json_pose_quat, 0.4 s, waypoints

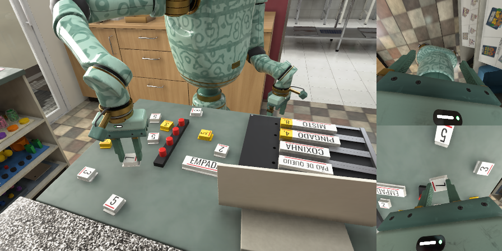R 271 -616 927, 1 -1 -100, -69 -73 0, 33. L 345 44 734, 0 0 -100, 0 -100 0, 110. Base. Camera 683 -794 1312, -59 55 -58, 71 70 -6
{"right": {"position": [0.271, -0.616, 0.927], "rotation": [0.001, 0.929, -0.370, 0.006], "gripper": 0.033}, "left": {"position": [0.345, 0.044, 0.734], "rotation": [0.001, -1.000, 0.000, 0.001], "gripper": 0.110}, "base": [0.000, 0.000, 0.000]}

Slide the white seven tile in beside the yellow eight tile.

{"right": {"position": [0.333, -0.459, 0.932], "rotation": [0.000, 0.988, -0.152, 0.005], "gripper": 0.000}, "left": {"position": [0.345, 0.044, 0.733]}}
